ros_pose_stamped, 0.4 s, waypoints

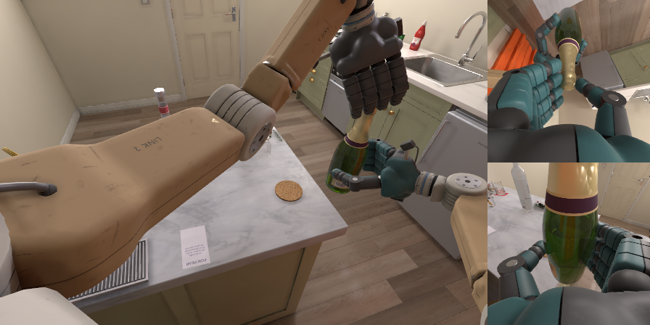R 732 14 169, 28 92 -26, 96 -28 7, 82, tips 0 -55 180, 43 52 184, 14 52 184, -14 52 184, -43 52 184. L 721 20 388, 23 -39 -89, 91 41 5, 24, tips 0 26 179, 43 -24 183, 14 -24 183, -14 -24 183, -43 -24 183. Camera 102 39 655, 66 35 -66, 47 -89 -1
right_pose: {position: {x: 0.7325, y: 0.0143, z: 0.1687}, orientation: {x: -0.622, y: -0.493, z: -0.501, w: 0.345}}
right_gripper: {position: 0.0819}
right_thumb: {thumb_x: 0.0000, thumb_y: -0.0553, thumb_z: 0.1801}
right_index: {index_x: 0.0427, index_y: 0.0524, index_z: 0.1838}
right_middle: {middle_x: 0.0142, middle_y: 0.0524, middle_z: 0.1838}
right_ring: {ring_x: -0.0142, ring_y: 0.0524, ring_z: 0.1838}
right_little: {little_x: -0.0427, little_y: 0.0525, little_z: 0.1838}
left_pose: {position: {x: 0.7215, y: 0.0203, z: 0.3884}, orientation: {x: 0.532, y: 0.814, z: -0.103, w: 0.209}}
left_gripper: {position: 0.0241}
left_thumb: {thumb_x: 0.0000, thumb_y: 0.0262, thumb_z: 0.1793}
left_index: {index_x: 0.0427, index_y: -0.0238, index_z: 0.1828}
left_middle: {middle_x: 0.0142, middle_y: -0.0238, middle_z: 0.1828}
left_ring: {ring_x: -0.0142, ring_y: -0.0238, ring_z: 0.1828}
left_little: {little_x: -0.0427, little_y: -0.0237, little_z: 0.1828}

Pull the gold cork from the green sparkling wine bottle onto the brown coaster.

right_pose: {position: {x: 0.7327, y: 0.0137, z: 0.1708}, orientation: {x: -0.624, y: -0.491, z: -0.500, w: 0.346}}
right_gripper: {position: 0.0673}
right_thumb: {thumb_x: 0.0000, thumb_y: -0.0259, thumb_z: 0.1753}
right_index: {index_x: 0.0427, index_y: 0.0395, index_z: 0.1828}
right_middle: {middle_x: 0.0142, middle_y: 0.0385, middle_z: 0.1828}
right_ring: {ring_x: -0.0142, ring_y: 0.0395, ring_z: 0.1828}
right_little: {little_x: -0.0427, little_y: 0.0396, little_z: 0.1828}
left_pose: {position: {x: 0.7207, y: 0.0203, z: 0.3941}, orientation: {x: 0.531, y: 0.814, z: -0.103, w: 0.209}}
left_gripper: {position: 0.0095}
left_thumb: {thumb_x: 0.0000, thumb_y: 0.0019, thumb_z: 0.1700}
left_index: {index_x: 0.0427, index_y: -0.0122, index_z: 0.1791}
left_middle: {middle_x: 0.0142, middle_y: -0.0122, middle_z: 0.1791}
left_ring: {ring_x: -0.0142, ring_y: -0.0123, ring_z: 0.1791}
left_little: {little_x: -0.0427, little_y: -0.0122, little_z: 0.1791}
